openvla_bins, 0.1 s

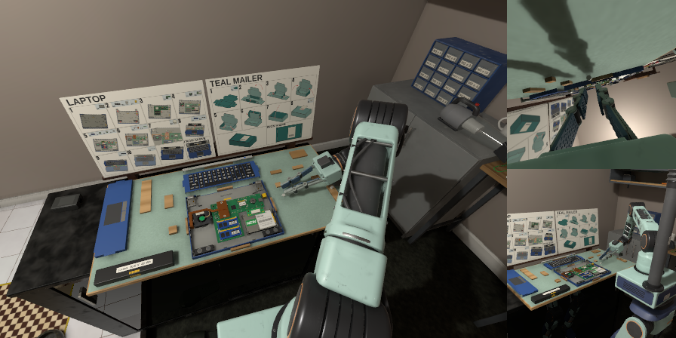R 124 66 810, -88 45 11, 27 69 -67, 21. Base. Camera 687, 0 -69 -72

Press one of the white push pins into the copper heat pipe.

128 128 128 128 128 128 39 128 128 128
